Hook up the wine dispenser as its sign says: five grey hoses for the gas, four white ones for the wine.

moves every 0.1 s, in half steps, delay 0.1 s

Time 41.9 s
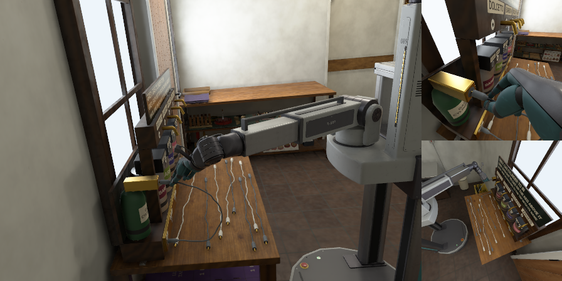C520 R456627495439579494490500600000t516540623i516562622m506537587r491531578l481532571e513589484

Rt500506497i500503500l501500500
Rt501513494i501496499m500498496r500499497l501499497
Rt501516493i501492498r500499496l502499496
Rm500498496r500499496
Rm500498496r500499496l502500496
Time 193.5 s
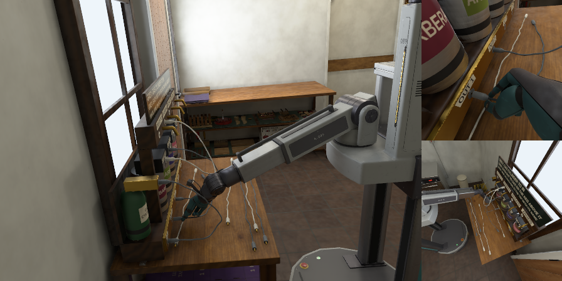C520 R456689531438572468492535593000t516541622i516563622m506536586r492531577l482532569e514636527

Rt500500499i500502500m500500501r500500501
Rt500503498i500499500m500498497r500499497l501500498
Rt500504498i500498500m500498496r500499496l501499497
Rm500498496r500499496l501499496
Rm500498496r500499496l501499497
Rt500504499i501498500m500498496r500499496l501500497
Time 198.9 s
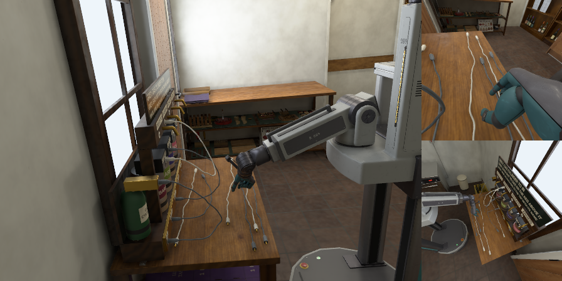C520 R516683581454587518563518575016t515523622i515572623m506536587r492531578l482532570e547627549

R533484601516530497500
R529482600516530497500
R509488601517530498500
R486494603519530497500
R462500599517528496500
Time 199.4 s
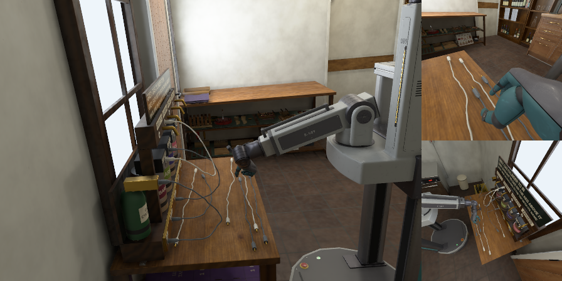C520 R523679609464583541582508557016t515523622i515572623m506536587r492531578l482532570e544627566

R443504593517524496500
R423508573516520497500
R404510552511514498500t500502500i500499500
R393512530506508498500t500505500i500496500
R391512512
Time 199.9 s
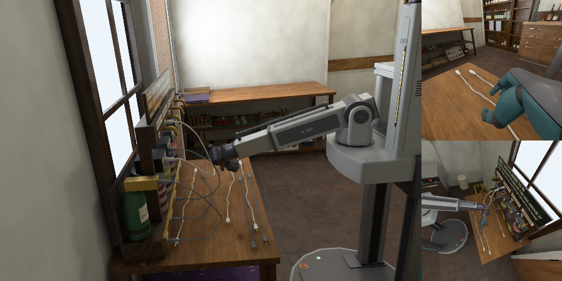C520 R504681629476579557591499541015t515524622i515572623m506536587r492531578l482532570e518635581

R396512503502500499500t500504500i500495500
R406510499t501507498i501492499m500500499r500500499
R428508499t500501500i500498500m499500500r499500500
R450506501t500506498i501493499m500500499r500500499
R474502501t501513496i502486497m500498496r500499496l501500497
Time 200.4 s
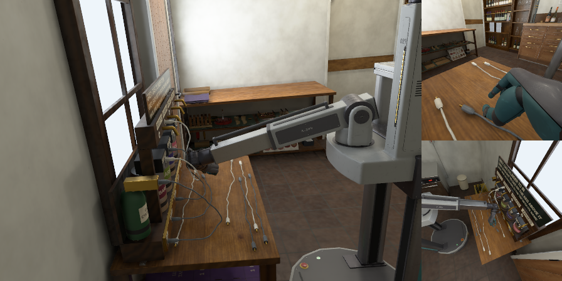C520 R479684629477578558592497540005t516531621i516564623m506536586r491531578l482532570e491639583

Rt499498501i499502500m500500501r500501500l500501501
Ri499507501r500500501
Rl500501502
Rt500496501
hold
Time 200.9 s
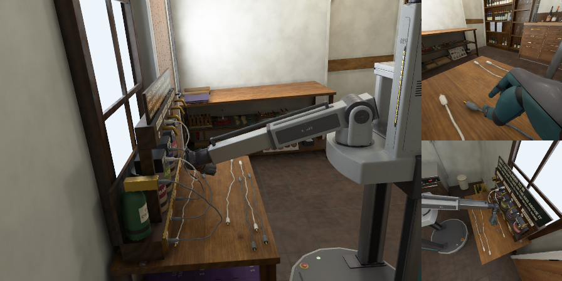C520 R477684629477578558591497541007t515529622i515566623m506536587r491531578l482533570e488639583

R497504505
R493514517499498498500
R489522530495498497500
R486530542493498495500
R484536543495496497500
R488540535493496498500
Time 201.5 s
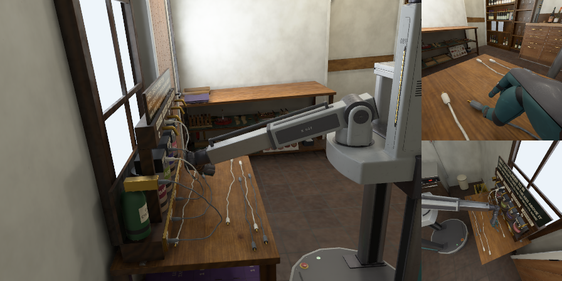C520 R475688635478580555591497542007t515529622i515566623m506536587r492531579l482533570e486642589

R491538524
R495532512
R497522505
R498512501
hold
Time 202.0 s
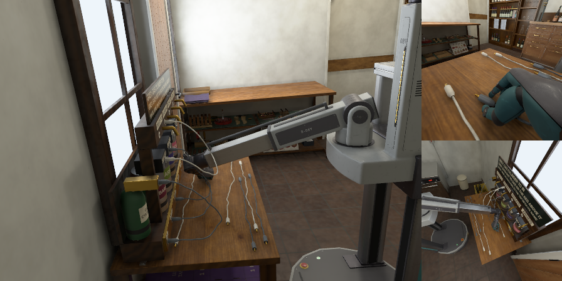C520 R473697641477582552590497543006t517530622i515566623m506536587r492531579l482533570e483649595

Rt497498501
Rt496498501
Rt495497501
R500506503
R500504503t496500501i500497500
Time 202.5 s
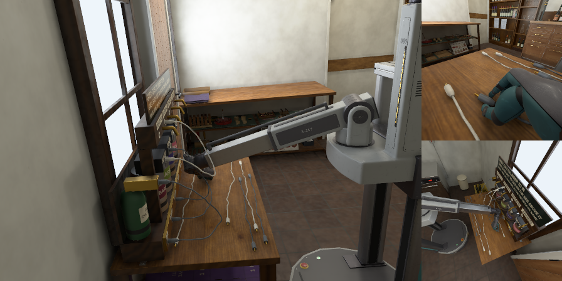C520 R473697641477582552590498544006t518531622i515566623m506536587r492531579l482533570e484649594

Rt497503500i500495499
R498508501t498504500i501495499
R500510503t498505500
R500510503i500502500
Rt497501500i499505501r500500499
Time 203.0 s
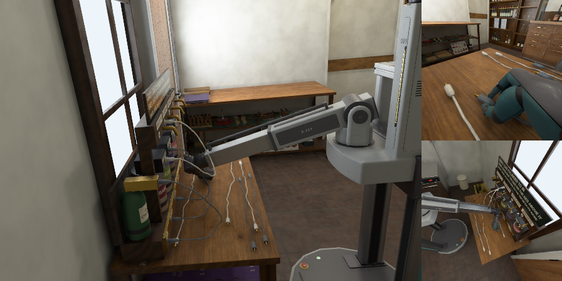C520 R473697641477582552590498544001t518533622i516562622m506536587r492531579l482533570e484649594

Rt497506497i500496499m501499497r500499497l501499499
Rt498514494i502488497m501498496r500499496l501499496
Rt499518493i503482496m501498496r500499496l502499496
Rm500498496r500499496l502500496
Rt499515494m500498496r500499496l502500496
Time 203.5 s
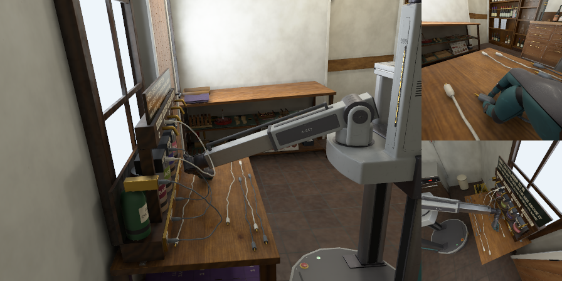C520 R473697641477582552590497543000t518537620i516563622m507534583r492530575l483531567e483650595

R500500503t499515494i502483495m500498496r500499496l501499496
R500480503m500499496r500499496l501499496
R505458496i502485496m500499496r500499496l500499496
R517446477500496500500t500509497i501491498m500499496r500499496l501500496
R534450457500492500500t500505499i500495499m500499496r500499496
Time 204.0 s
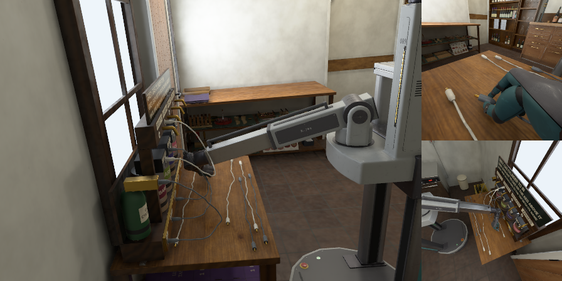C520 R474691640477582552590497544000t517537621i516562622m507532577r492529570l483530560e484645594

R553470436502488499500i501494499m500499496r500499496l500500498
R562488422502484499500t501506498r500500496
R566496418500484500500t501510497i501492498m500500497
R566498418499484498500t502512496i501490498l500501500
R565498417499484498500t502514495i502488497m500501498r500501498
